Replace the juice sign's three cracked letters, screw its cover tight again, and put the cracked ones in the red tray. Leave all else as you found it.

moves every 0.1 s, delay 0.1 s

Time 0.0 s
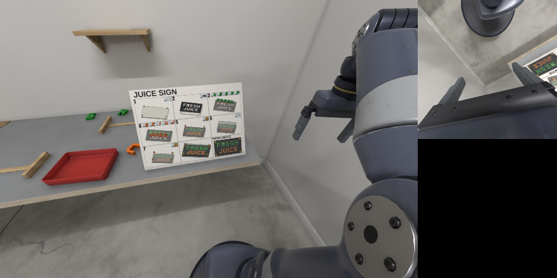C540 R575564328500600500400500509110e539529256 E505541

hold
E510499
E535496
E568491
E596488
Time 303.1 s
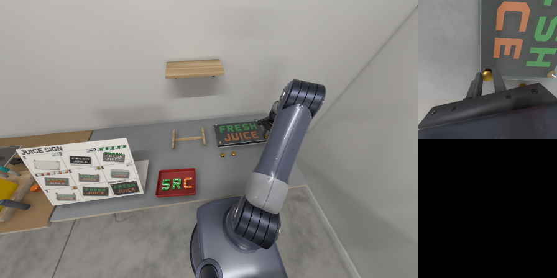C552 R590677388500600500474500596024e563563330 E492552

R500499499501550501500
R500499498501550501500
R500499498500550500500
R500499498500550500500
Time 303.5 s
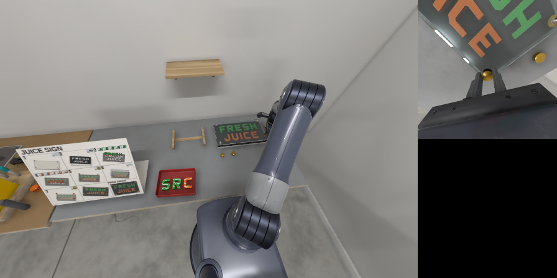C552 R590677388500600500547500588024e563563330 E492552

R500499498500550500500
R500499497500549500500
R500499497500550500500
R499499497500550500500
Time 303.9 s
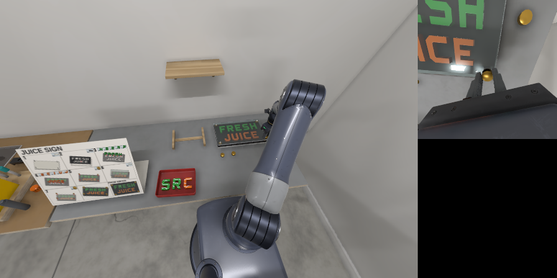C552 R590677389500600501595500532024e563563330 E492552

R499499497500546500515
R499499497499529500508
R500499499500506500500
R499500500500478500500
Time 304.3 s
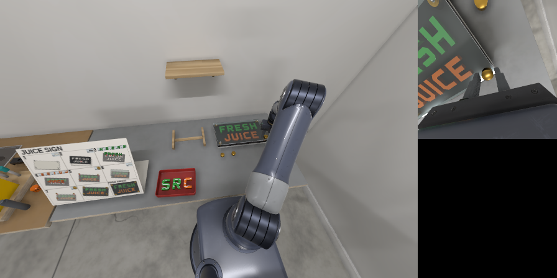C552 R590677388500600500598500479032e563563330 E492552

R500499499500456500500
R500499499500446500500
R500499499500445500500
R500500499500445500500
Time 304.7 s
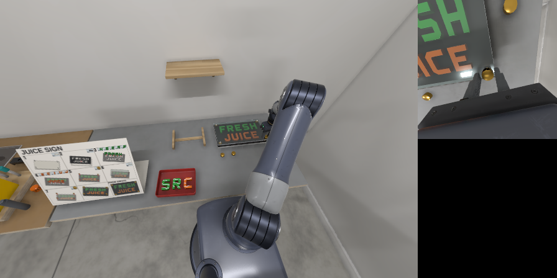C552 R590677388500600500591500542032e563563330 E492552

R500500499500445500500
R500499499500445500500
R499499499500445500500
R499499499500445500500
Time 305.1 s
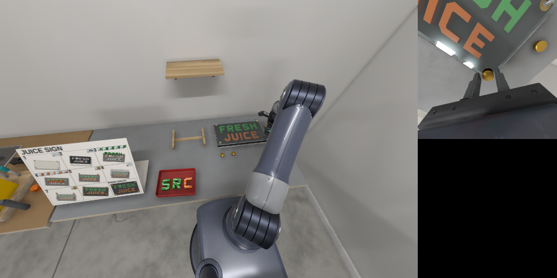C552 R590677388500600500529500596032e564563330 E492552

R500499499500445500500
R500499499500445499500
R500499499500445499500
R500499500500445500500
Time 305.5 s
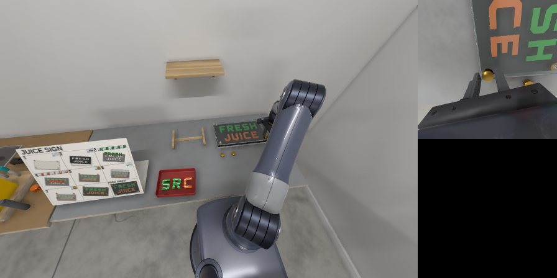C552 R590677388500600500449500586032e563563330 E492552

R500499500500444500500
R500500499500445500500
R500500499500446500500
R500499499500445500500
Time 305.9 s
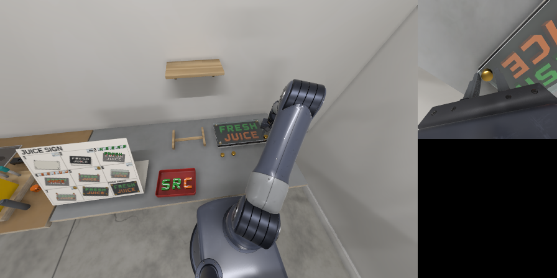C552 R590677388500600500402500519032e564563330 E492552

R500499499500444500500
R500499499500445499500
R500500499500445499500
R499499499500445500500
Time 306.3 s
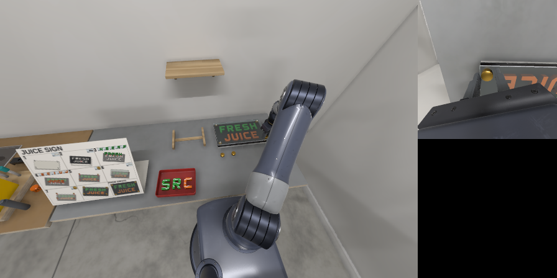C552 R590677388500600500420500440032e563563330 E492552

R499499499500445500500
R500499499500445500500
R500499499500444500500
R500499499500444499500
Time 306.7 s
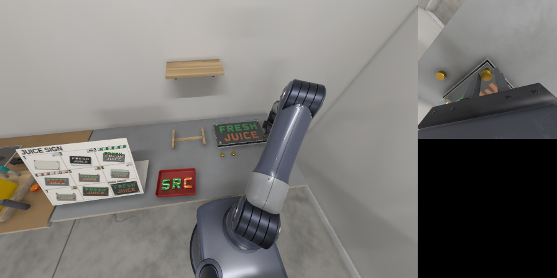C552 R590677388499600500491500400032e564563330 E492552

R500499499500445499500
R500500499500446500500
R500500499500449500500
R500499499500468500500
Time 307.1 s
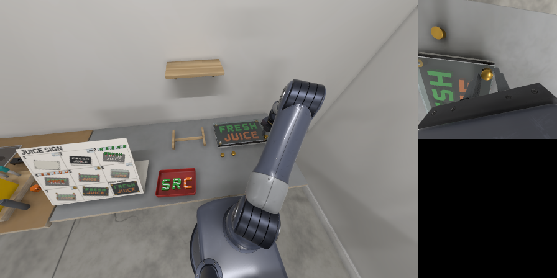C552 R590677388500600500568500426032e564563330 E492552

R499499500500489500500
hold
R500499499500500500486
R500499499
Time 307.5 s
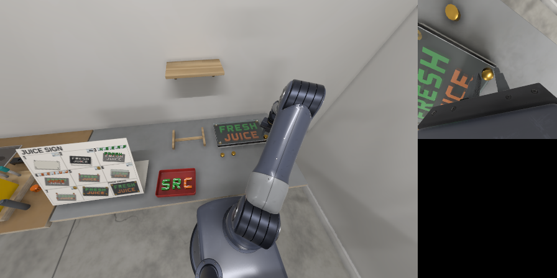C552 R590677388500600500580500441031e563564330 E492552

hold
hold
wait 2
R500499499501524500490
R500499499501547500500
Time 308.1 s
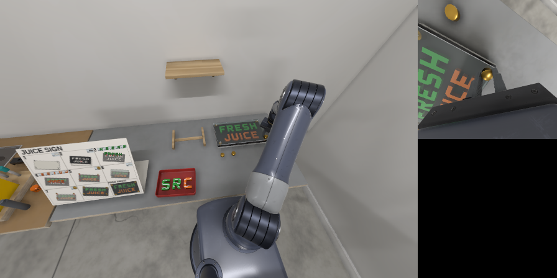C552 R590677388500600500578500437025e563563330 E492552

R500499499500555500500
R500499499500555501500
R500499499500555500500
R500499499500555500500
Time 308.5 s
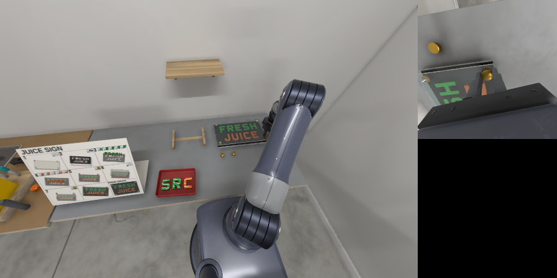C552 R590677388500600500506500400025e563564330 E492552

R500499498501555500500
R500499498500554500500
R500499498500555500500
R500499498500555500500
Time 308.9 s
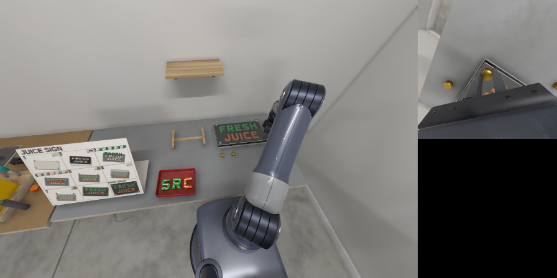C552 R590677388500600500430500428025e563564330 E492552

R499499497500555500500
R499499497500555500500
R499499497500555500500
R499499497500555501500
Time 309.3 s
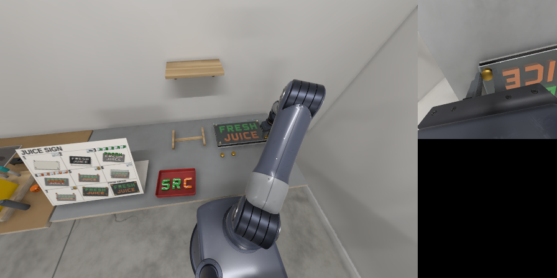C552 R590677388500600500400500504025e563564330 E492552

R499499497500555501500
R499499497500555500500
R498499498500555501500
R498499498500555501500
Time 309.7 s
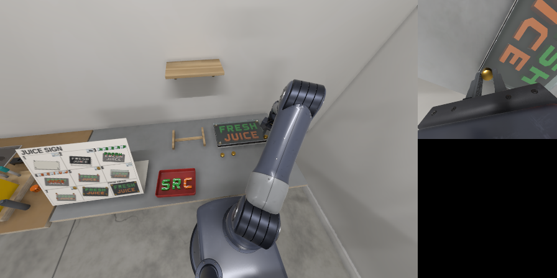C552 R590677388500600500436500577025e563564330 E492552

R498499498500555501500
R498499498500555501500
R498499498501556501500
R498499499501555500500
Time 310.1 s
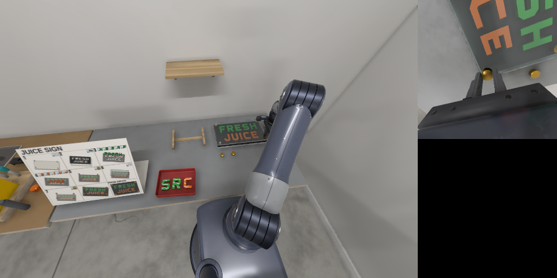C552 R590677388500600500515500599025e563564330 E492552

R498499499500555500500
R498499499501555500500
R498499499501555500500
R498499499501555500500
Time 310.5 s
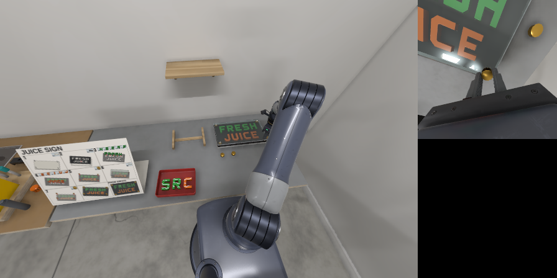C552 R590677388500600500583500555025e563564330 E492552

R498499500501555500500
R498499500501551500515
R499499500500532500507
R500499499500511500500
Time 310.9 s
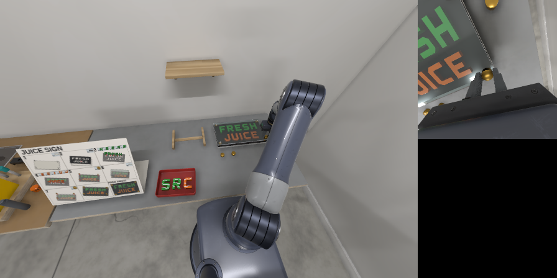C552 R590677388500600500598500482034e563564330 E492552

R500500499
R500500499501496500500
R499499499500476500500
R500499499500456500500
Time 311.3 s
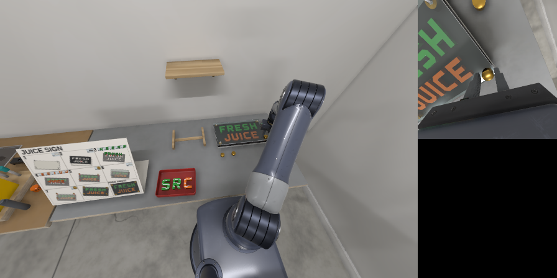C552 R590678388500600500599500484032e563563330 E492552

R500499500500446500500
R500499499500445500500
R499499499500445500500
R500499499500445500500
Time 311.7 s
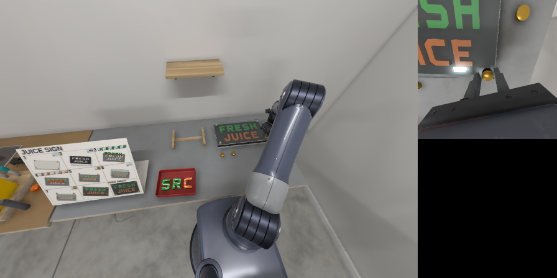C552 R590677388500600500580500560032e563563330 E492552

R500500499500445500500
R500500499500445500500
R500499499500445500500
R500499499500445500500
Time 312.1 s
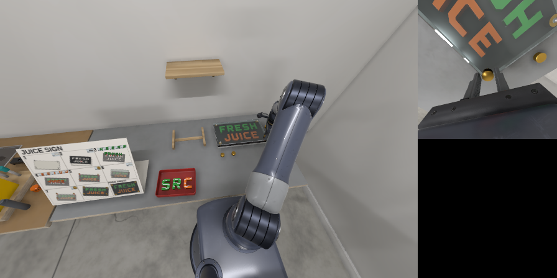C552 R590678388500600500509500600032e564564330 E492552

R500499499500445500500
R500499499500444500500
R500499499500444500500
R500499499500445499500
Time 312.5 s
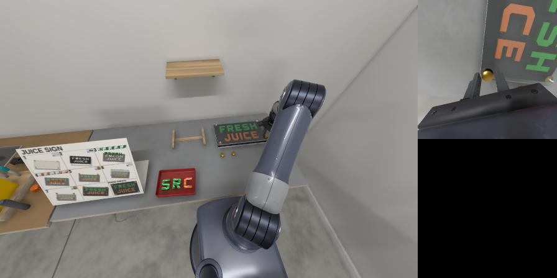C552 R590677388499600500431500573032e564564330 E492552

R499500499500446499500
R499500500500445500500
R500499500500445500500
R500499499500445500500
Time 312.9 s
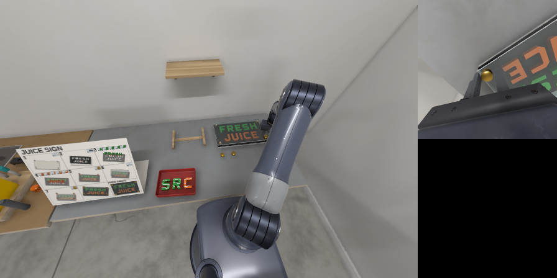C552 R590678388500600500400500498032e563564330 E492552

R500499499500445500500
R500499499500446500500
R500499499500445500500
R500499499500445499500
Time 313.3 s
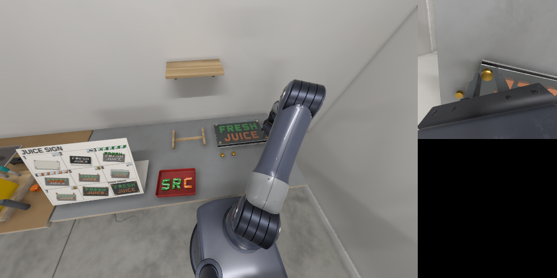C552 R590677388499600500434500425032e564564330 E492552

R500500499500445499500
R499500499500445500500
R500499499500445500500
R500499499500446500500
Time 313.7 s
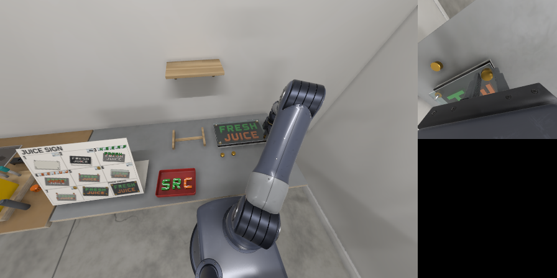C552 R590678388500600500512500401032e564564330 E492552

R500499499500445500500
R500499499500448500500
R500499499500468500500
hold
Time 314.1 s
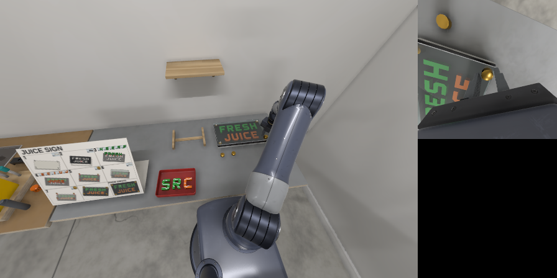C552 R590677388500600500578500437032e564564330 E492552

hold
R499500499500500500486
hold
R500499500
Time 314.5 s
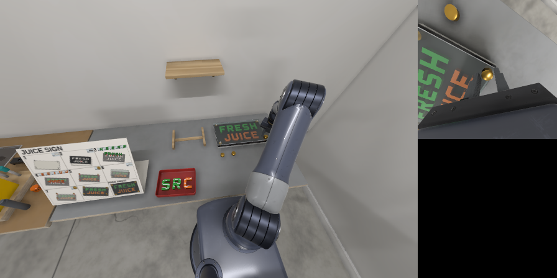C552 R590678388500600500580500440027e564564330 E492552

R500499500
hold
hold
R500499500501523500490
R500499500501547500500
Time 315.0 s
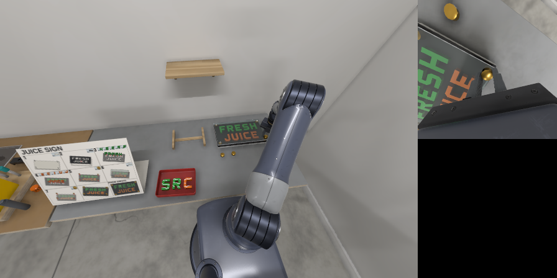C552 R590678388500600500577500437025e564564330 E492552

R500499500500554500500
R500499500500555500500
R500499499501555500500
R500499499501556500500
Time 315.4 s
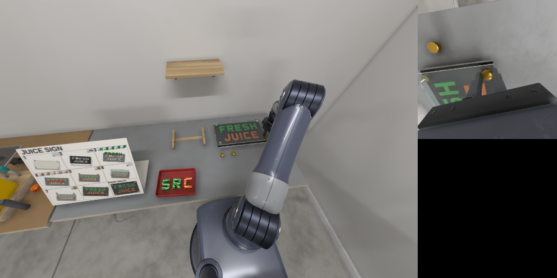C552 R590678388500600500507500400025e564564330 E492552

R500499499500556500500
R500499498500555500500
R500499498500556500500
R500499498500555500500
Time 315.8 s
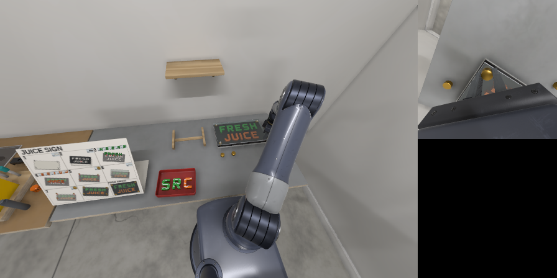C552 R590678389500600500430500429025e564564330 E492552

R500499498500555500500
R500499497500555500500
R499499497500555500500
R499499497500555500500
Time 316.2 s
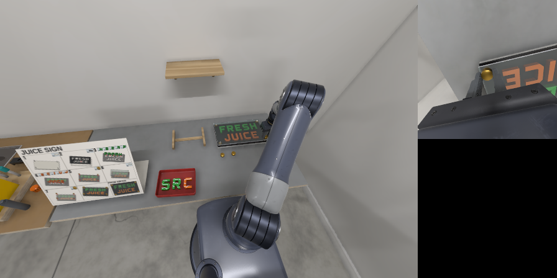C552 R590678389500600500400500504025e564564330 E492552

R499499497500555500500
R498499497500555500500
R498499497500555501500
R498499497500555501500
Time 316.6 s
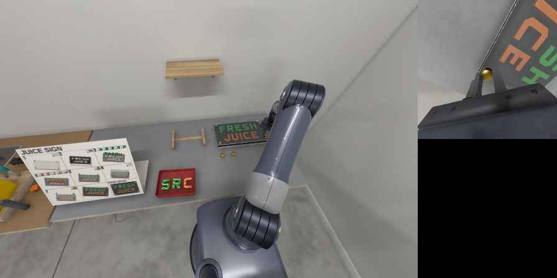C552 R590678388500600500436500577025e563564330 E492552

R498499498500555501500
R498499498500555501500
R497499498501555501500
R497499499501555501500
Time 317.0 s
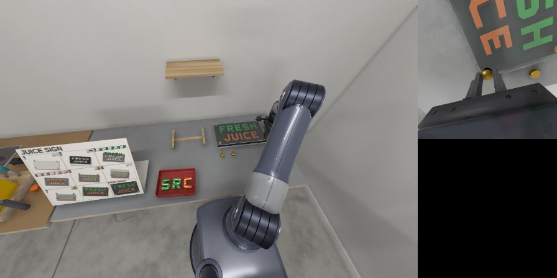C552 R590678388500600500514500599025e563564330 E492552

R497499499501555501500
R498499499501556500500
R498499499501555500500
R498499500501555500500
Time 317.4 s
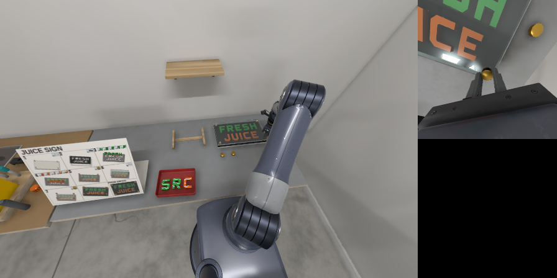C552 R590678388500600500583500556025e563564330 E492552

R498499500501556500500
R498499500501552500514
R499499500500531500507
R499499500500510500500
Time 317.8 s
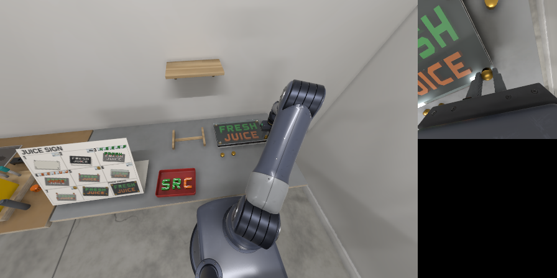C552 R590678388500600500598500482029e563564330 E492552

hold
R499499499501496500500
R500499499501477500500
R500499499500456500500
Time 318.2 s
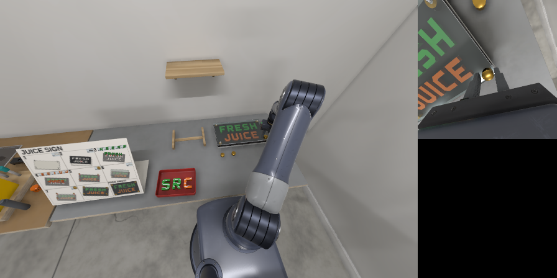C552 R590678388500600500599500485032e563563330 E492552

R500500499500447500500
R500500499500445500500
R500499499500444500500
R500499499500445500500
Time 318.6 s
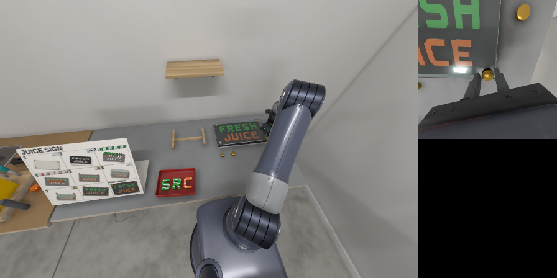C552 R590678388500600500580500560032e564564330 E492552

R500499499500445500500
R500499499500445500500
R499499499500445500500
R499499499500445499500
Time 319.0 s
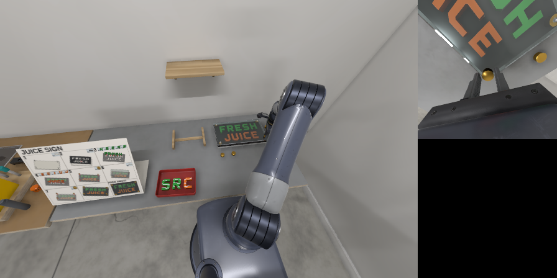C552 R590678388500600500509500600032e564564330 E492552

R500500500500445499500
R500500500500445500500
R500499499500444500500
R500499499500445500500
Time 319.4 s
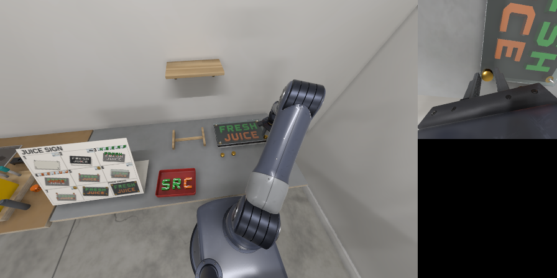C552 R590678388500600500432500573032e563564330 E492552

R500499499500445500500
R500499499500445500500
R500499499500445500500
R500500499500445499500
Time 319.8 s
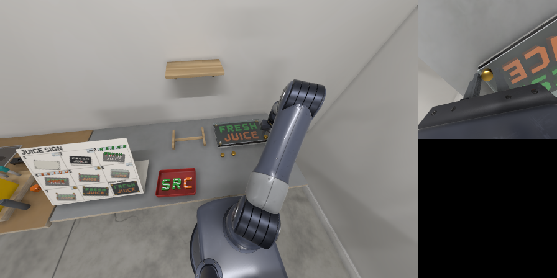C552 R590678388499600500400500498032e564564330 E492552

R500500499500445499500
R499499499500445500500
R499499499500445500500
R500499499500445500500
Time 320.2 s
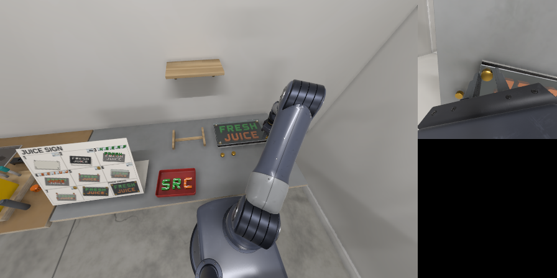C552 R590678388500600500434500425032e564564330 E492552

R500499499500445499500
R500499499500445499500
R500499499500445500500
R500499500500445500500
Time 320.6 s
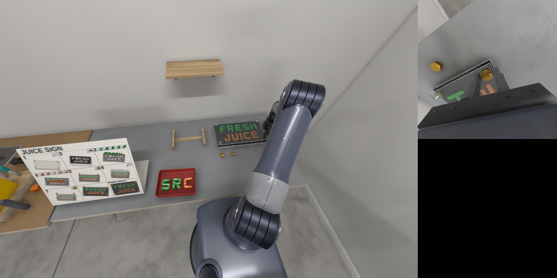C552 R590678388500600500512500401032e563564330 E492552

R500500499500444500500
R499500499500448500500
R500499499500468500500
hold
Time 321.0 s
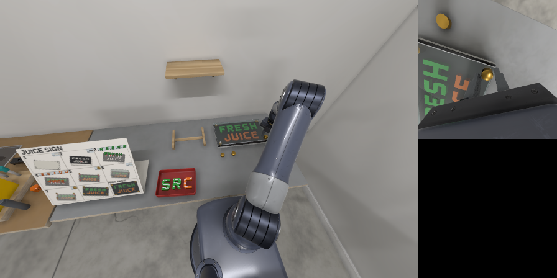C552 R590678388500600500578500437032e564564330 E492552

hold
R500499499500500500486
hold
hold
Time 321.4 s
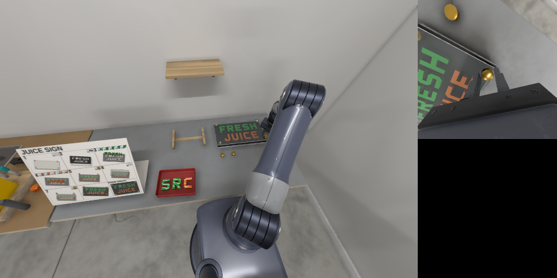C552 R590678388500600500580500441027e564564330 E492552

hold
hold
hold
R499500499500524500490
R499500499500547500500
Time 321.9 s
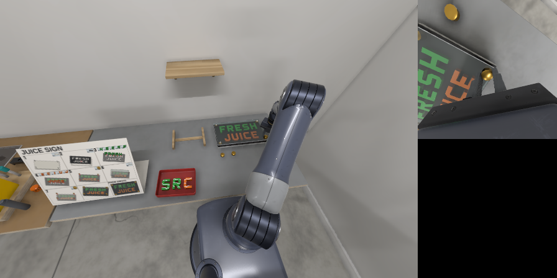C552 R590678388500600500571500430025e564564330 E492552

R500500499500554500500
R500500499500555500500
R500500499500556500500
R500500499500555500500
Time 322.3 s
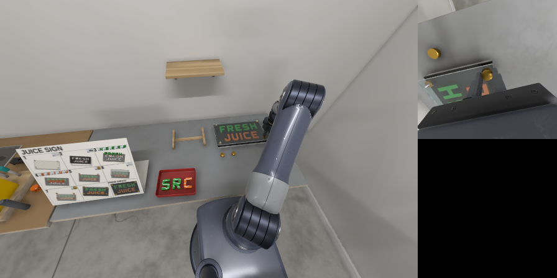C552 R590678388500600500496500400024e564564330 E492552

R500500499500555500500
R500500498500555500500
R500500498500555500500
R500500498500556500500
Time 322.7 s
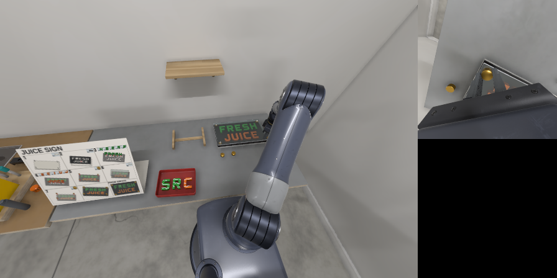C552 R590678388500600500423500436024e564564330 E492552

R499500498500555500500
R499500498500555500500
R499500498500555500500
R499500498500555500500
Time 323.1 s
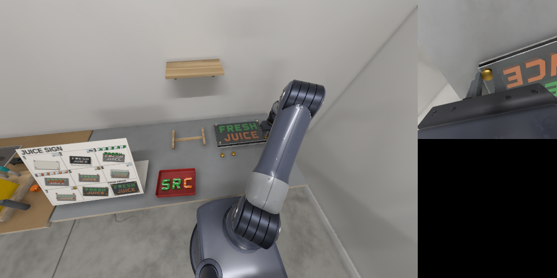C552 R590678388500600500401500514024e563564330 E492552

R499500498500555500500
R499500498500555500500
R499500498500556500500
R498500498500556500500
